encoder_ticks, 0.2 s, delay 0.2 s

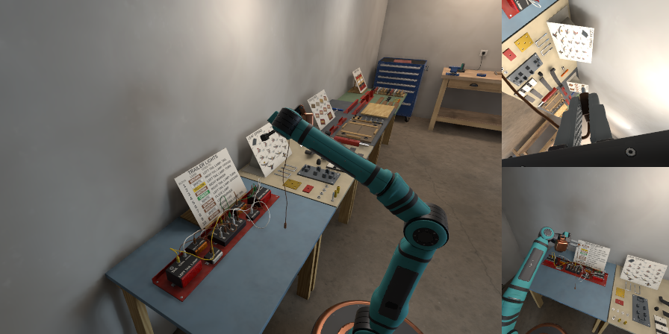R joints 29 -10 75 -54 77 100, 432 -408 1404, 0 -90 -43, 71 -30 64, 10. Base. Camera 584 721 1859, -2 -87 -49, -100 4 -1
2378,1936,2906,1430,2927,3185,10,0,0,2048

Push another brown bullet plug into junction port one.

2378,1936,2906,1429,2927,3185,0,0,0,2048
